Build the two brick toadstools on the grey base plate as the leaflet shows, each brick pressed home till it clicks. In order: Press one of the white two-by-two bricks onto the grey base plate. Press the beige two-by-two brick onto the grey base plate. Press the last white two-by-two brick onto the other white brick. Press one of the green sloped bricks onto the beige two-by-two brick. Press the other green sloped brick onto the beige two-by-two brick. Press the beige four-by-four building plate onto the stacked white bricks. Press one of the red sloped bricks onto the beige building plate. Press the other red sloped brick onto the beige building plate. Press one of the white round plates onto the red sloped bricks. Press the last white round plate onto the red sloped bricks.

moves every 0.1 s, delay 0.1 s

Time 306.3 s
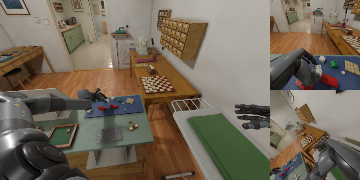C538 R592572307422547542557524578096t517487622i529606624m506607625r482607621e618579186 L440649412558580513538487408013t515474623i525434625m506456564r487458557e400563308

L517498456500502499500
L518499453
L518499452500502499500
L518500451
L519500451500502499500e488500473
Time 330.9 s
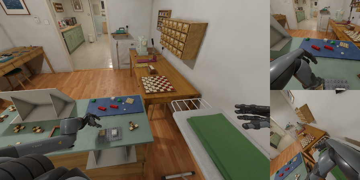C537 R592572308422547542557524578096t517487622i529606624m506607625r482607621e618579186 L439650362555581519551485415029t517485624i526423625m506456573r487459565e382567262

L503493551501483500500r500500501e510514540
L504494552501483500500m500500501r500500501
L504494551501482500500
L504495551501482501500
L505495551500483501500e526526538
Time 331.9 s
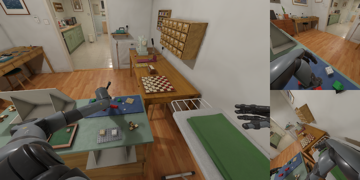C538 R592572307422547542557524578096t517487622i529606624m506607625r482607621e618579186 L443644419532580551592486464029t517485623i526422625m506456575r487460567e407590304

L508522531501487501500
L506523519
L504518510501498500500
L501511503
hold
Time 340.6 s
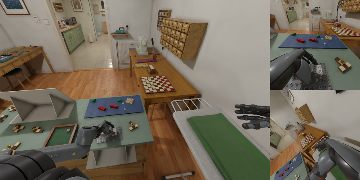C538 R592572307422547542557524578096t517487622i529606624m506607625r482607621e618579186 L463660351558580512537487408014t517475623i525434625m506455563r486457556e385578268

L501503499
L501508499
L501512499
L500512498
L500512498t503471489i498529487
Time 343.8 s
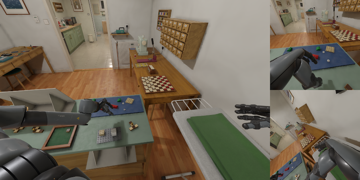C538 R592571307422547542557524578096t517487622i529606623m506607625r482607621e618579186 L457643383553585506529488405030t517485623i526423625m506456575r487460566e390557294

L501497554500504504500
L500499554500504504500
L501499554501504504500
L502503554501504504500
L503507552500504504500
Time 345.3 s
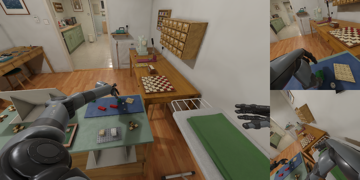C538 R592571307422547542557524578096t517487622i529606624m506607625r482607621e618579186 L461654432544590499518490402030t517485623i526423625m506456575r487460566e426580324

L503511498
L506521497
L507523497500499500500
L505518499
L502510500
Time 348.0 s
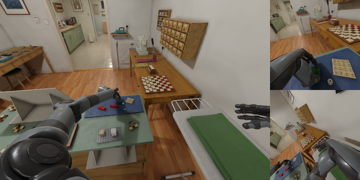C538 R592571307422547542557524578096t517487622i529606623m506607625r482607621e618579186 L463663431544590500518490402013t514475623i525435624m506456568r487460560e431585325

L503484497500496500500
L506486494500492500500e484490496
L509490492500489500500m500499498r500499499
L510493492499485499500
L511495491499483499500
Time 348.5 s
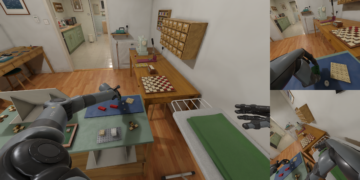C538 R592572308422547542557524578096t517487622i529606623m506607625r482607621e618579186 L466656430543590505529491405013t514475623i525435624m506456565r487458558e423582323

L512495491500482500500
L513497491500482500500
L513498491500482500500
L512498491500482500500
L512499491500482500500t509471490r500499499
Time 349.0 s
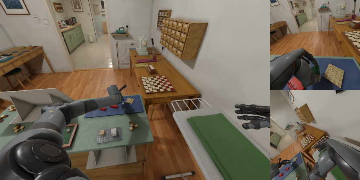C538 R592572307422547542557524578096t517487622i529606623m506607625r482607621e618579186 L472654425540590518559491420013t514475623i525435624m506455564r487458557e423586320

L513500490500482500500
L513500490500482500500e514506504
L513499491500482500500
L513500491499482500500
L513502491499482500500
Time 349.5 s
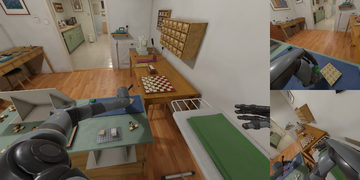C538 R592572307422547542557524578096t517487622i529606624m506607625r482607621e618579186 L478653420531590532583491444014t517475623i525435624m506455564r486457556e429590321

L513501491500483501500
L513502491500482501500
L513503491499482500500
L512504492499482500500
L512505492500483500500
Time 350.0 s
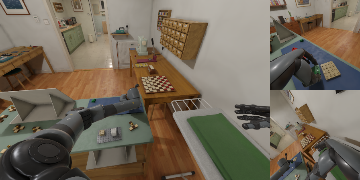C538 R592572307422547542557524578096t517487622i529606624m506607625r482607621e618579186 L485654416519590540596490475014t517475623i525435624m506455564r486457556e442595323

L511506493500485501500
L508507494500487501500
L506511495500491500500
L505515496500495500500
L503515498
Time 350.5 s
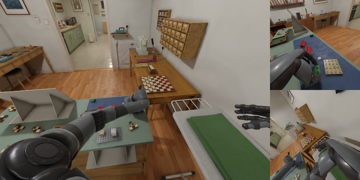C538 R592572307422547542557524578096t517487622i529606624m506607625r482607621e618579186 L489658412508590543600490501014t517475623i525435624m506455564r486457556e455597323

L502511499
L500505500
hold
hold
L500500500
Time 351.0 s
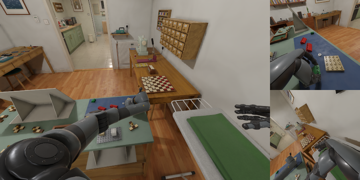C538 R592572307422547542557524578096t517487622i529606624m506607625r482607621e618579186 L490663412507590544600491503014t517475623i525435624m506455564r486457556e459599322

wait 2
Lt504477493i498522492
Lt501492498i499508498
Lt500501500i500499500
Li500499500
Lt501502500i500499500
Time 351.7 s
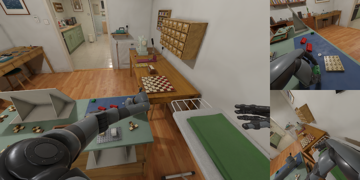C538 R592572307422547542557524578096t517487622i529606624m506607625r482607621e618579186 L490663412507590543600491503016t516476623i525433625m506455564r486457556e459599322

Lt500502500i500498500
Lt500506500i500495500m500500502r500501502
Lt500506500i501492500m500501505r500501505
Lt500504500i500494500m500502507r500501505
Lm500501507r500501505
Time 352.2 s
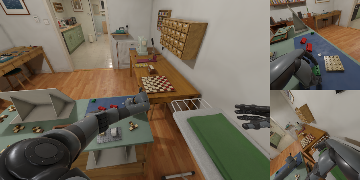C538 R592572307422547542557524578096t517487622i529606624m506607625r482607621e618579186 L490663412507590543600491503024t517482623i526428625m506455566r487458558e459599322

Lm500500506r500501505
Lr500501504
L500499500r500501503
Lm500500501r500501502
L500497499m500500501
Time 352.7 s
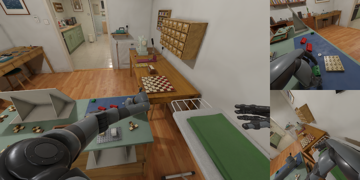C538 R592572307422547542557524578096t517487622i529606624m506607625r482607621e618579186 L490663412507590543600491503027t517483623i526425625m506456574r487459565e459598322

L499488497e490496503
L499480496499501500500e484495504
L498481496498506500500e481496503
L498487497497512501500
L499492499495516501500
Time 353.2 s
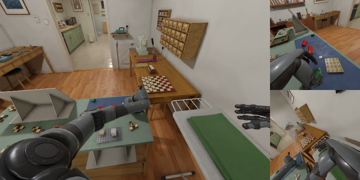C538 R592572307422547542557525578096t517487622i529606624m506607625r482607621e618579186 L490656410509590542600491499027t517483623i526425625m506456575r487460566e453597323

L499495500494517502500
L499496500495518502500
L499497500495518502500
L499496501495518503500
L500496501496519503500t500502500i500498500
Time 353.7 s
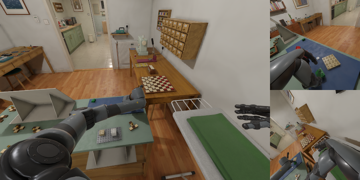C538 R592572307422547542557524578096t517487622i529606623m506607625r482607621e618579186 L490653409517594529595493468027t517483623i526425625m506456575r487460566e443595323

L500496500496519503500e485490502
L499496500496518503500
L500496500496518504500
L500497499496518504500
L500496500497518504500
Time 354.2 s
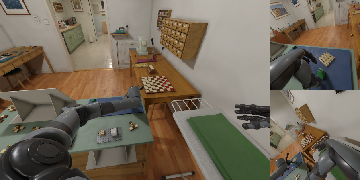C538 R592572307422547542557524578096t517487622i529606623m506607625r482607621e618579186 L490652409518597515578495438029t517485623i526423625m506456575r487460566e436590324

L500496500497518505500
L501496500498518505500
L500496500498518505500
L500496499498518505500
L501495499499518505500e491489501
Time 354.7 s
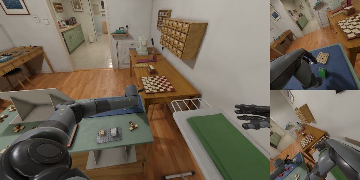C538 R592572307422547542557524578096t517487622i529606623m506607625r482607621e618579186 L490650409511599504553498415029t517485623i526423625m506456575r487460566e431586324

L500496499499518505500
L501496499499519505500
L501496499500518505500
L500496499500518505500
L500497499500518505500
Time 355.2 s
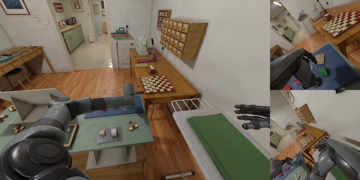C538 R592572307422547542557524578096t517487622i529606623m506607625r482607621e618579186 L490647408501600500521500402029t517485623i526423625m506456575r487460566e427582324

L500496499501518505500
L501496498502518505500
L500496498502518505500
L500497498502518505500
L500497498502518505500
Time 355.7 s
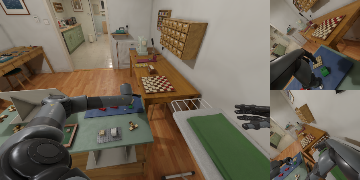C538 R592572307422547542557524578096t517487622i529606624m506607625r482607621e618579186 L490646408491600503486502401029t517485623i526423625m506456575r487460566e423578324

L500497498503518505500e493489500
L500496498503518504500
L501496498503518504500
L500498498504518504500
L500500499504518503500
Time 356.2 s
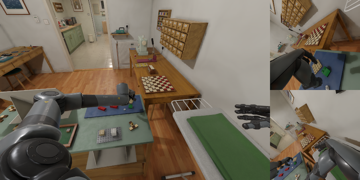C538 R592572307422547542557524578096t517487622i529606624m506607625r482607621e618579186 L490643407484598513453504412029t517485623i526423625m506456575r487460566e419572323

L500503500504518503500
L500504500505518503500
L500503500505518503500
L499503500505518502500
L499504500505518502500
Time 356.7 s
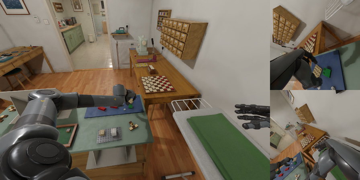C538 R592572307422547542557524578096t517487622i529606624m506607625r482607621e618579186 L490644407484595527425506434029t517485623i526423625m506456575r487460566e416570322

L499504500505518502500
L500503500505518501500
L499504500505518500500
L499504500505518500500
L500504500505517500500
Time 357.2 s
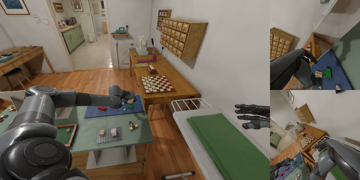C538 R592572307422547542557524578096t517487622i529606623m506607625r482607621e618579186 L490647408493591540407509464029t517485623i526423625m506456575r487460566e416565322

L499503500505516500500
L498504501505515500500e519475514
Re500500499 L498504502505513500500e516487510
L498512501502510500500
L500515504
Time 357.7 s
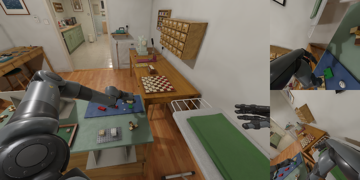C538 R592572307422547542557524578096t517487622i529606624m506607625r482607621e618579186 L490648409507587549401511494029t517485623i526423625m506456575r487460567e423554328

L501513503
L500506501
hold
hold
L501510505500499500500
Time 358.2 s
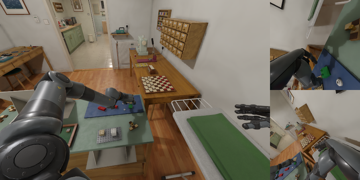C538 R592572307422547542557524578096t517487622i529606623m506607625r482607621e618579186 L490653410509587549401511498029t517485623i526423625m506456575r487460567e427556330

L502520509
L502522509
L501518507
L501510503
hold
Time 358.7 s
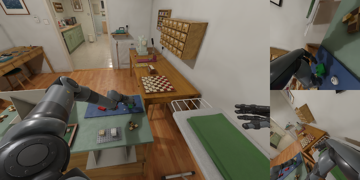C538 R592572307422547542557525578096t517487622i529606624m506607625r482607621e618579186 L491661413508587549401511498029t517485623i526423625m506456575r487460566e433563331

hold
Lt500497500i500502500
L500500500500499500500t500495500i499505500
Lt500495500
Lt500496500i499505500
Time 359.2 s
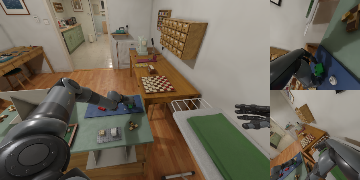C538 R592572307422547542557524578096t517487622i529606624m506607625r482607621e618579186 L491662414508587549401511497026t517483623i526425625m506456575r487460566e433564332

Lt500496500i499505500
Li500505500
Lt500497500i500505500
Lt500497500i500505500
Lt500496500i500502500
